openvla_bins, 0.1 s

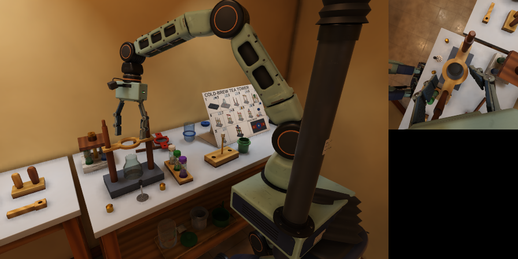R -236 12 787, -8 98 16, -95 -13 28, 92. Base. Camera 1278, -1 -92 -40

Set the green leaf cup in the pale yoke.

140 121 132 125 139 134 169 128 128 128
